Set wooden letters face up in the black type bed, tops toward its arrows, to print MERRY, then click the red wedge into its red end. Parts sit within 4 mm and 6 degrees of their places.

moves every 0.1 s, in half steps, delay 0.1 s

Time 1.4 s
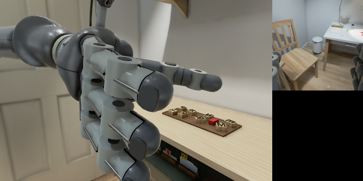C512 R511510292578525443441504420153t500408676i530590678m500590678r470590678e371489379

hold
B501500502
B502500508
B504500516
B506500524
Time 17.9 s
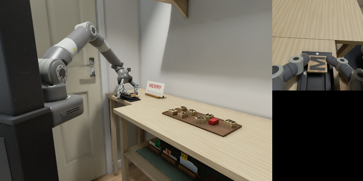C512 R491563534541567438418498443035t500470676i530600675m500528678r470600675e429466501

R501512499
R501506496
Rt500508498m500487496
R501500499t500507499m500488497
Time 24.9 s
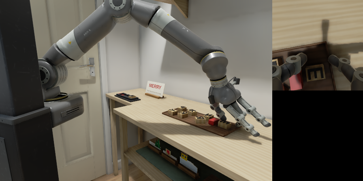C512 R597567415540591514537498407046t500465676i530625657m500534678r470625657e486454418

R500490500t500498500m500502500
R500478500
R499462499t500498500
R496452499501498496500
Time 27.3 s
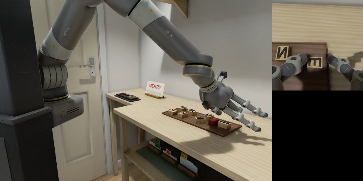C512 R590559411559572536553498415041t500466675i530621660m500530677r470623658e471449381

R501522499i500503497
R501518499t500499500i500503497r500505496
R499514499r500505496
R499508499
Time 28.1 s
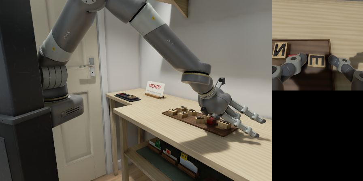C512 R589564413559572536553498415046t500465676i530622659m500533678r470625657e472453377

R495500506
R501502496
R507508490
R505512491
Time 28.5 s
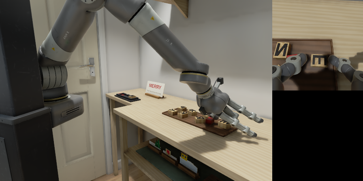C512 R589565413559572536553498415046t500465676i530622659m500533678r470625657e472454376

R504512496
R501508499
hold
hold
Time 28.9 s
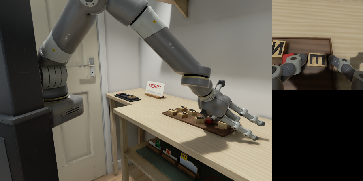C512 R589567412559572536553498415046t500465676i530622659m500533678r470625657e473455375

hold
Rt500504500i500502498m500496500
Rt500505500m500495500
Rt500505500m500495500
Rm500496499r500499501
Rt500506499i500501499m500491498r500497503
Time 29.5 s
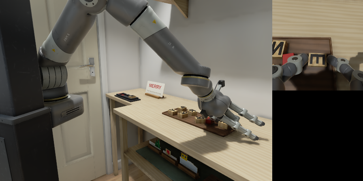C512 R589567412559572536553498415038t500468676i530621660m500530678r470625657e473455375

Rt500509497i500497503m500485495r500493506
Rt500509497i500493506r500491507
R500492500t500509497i500492506m500487496r500492507
R500480500t500510497i500492506m500486496r500492506
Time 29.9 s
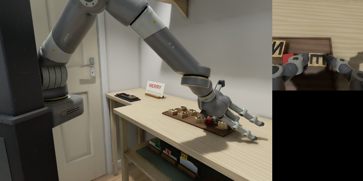C512 R589567412559572536553498415035t500470676i530617664m500528677r470617663e473455375

R497462503t500511497i500494504m500485496r500492505
R492450509500502500500i500494504m500484495r500492505
R480450525500508500500r500492505
R465458544500514500500i500495503r500492505
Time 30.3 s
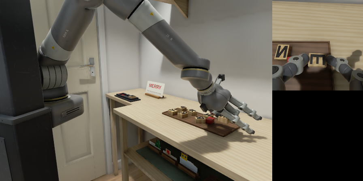C512 R588558413560572535552498414035t500470675i530608670m500528678r470608670e468447380

R448474569500520500500r500492504
R433490585499526501500
R425498594499530501500i500497502r500496502e470454559
R423498598500532500500i500497502r500495502e475456580
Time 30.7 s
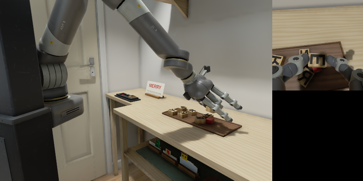C512 R576554429565572524536499407035t500470675i530604672m500528678r470599674e460437390

R423498598500532500500
R423500598500532500500i500500499
R423502598499532501500
R423502598499532501500i500500499e492488582
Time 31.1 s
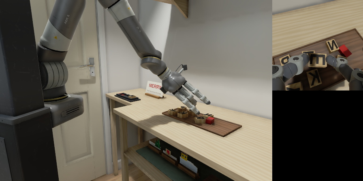C512 R559553450569572508513499401035t500470675i530602674m500528678r470595676e456430411

R425500599499532501500i500495502e503498568
R423502598499532501500i500493503e510506566
R423502598499532501500e518512569
R423502601499532501500e524520571
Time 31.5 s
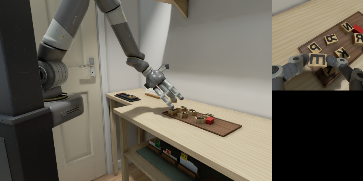C512 R542553470569572491488499401035t500470675i530597675m500528678r470594676e457430425

R423502601499532501500e527526577
R425502602499532501500e526532584
R426502601499532501500e525538588
R425502599500532500500e519542594
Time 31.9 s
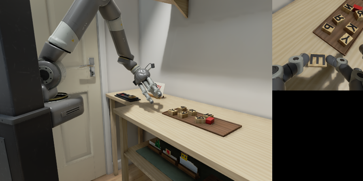C512 R526553491565572475465499406035t500470675i530595676m500528678r470594676e462437442

R425502599500532500500e511546597
R425502599500532500500e504550599
R428502596499532501500e496554599
R429500595499530499500e486556598
